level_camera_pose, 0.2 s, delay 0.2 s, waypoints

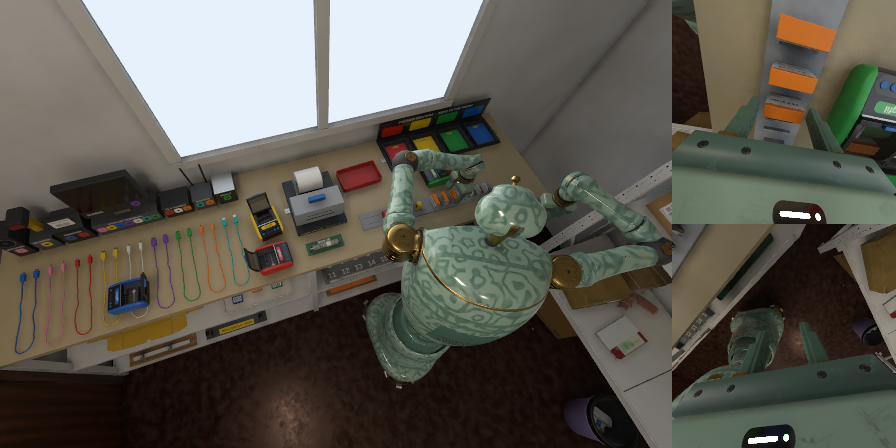R 815 1045 576, 0 100 -1, 99 0 -15, 44. L 557 1176 754, 0 100 -1, -30 1 95, 66. Base. Camera 2043, 3 89 45, 100 -3 0
R704761394500600499599500485044 L639794438500600499470501595066 B500500500

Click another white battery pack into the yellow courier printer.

L639794438500600499470501595040
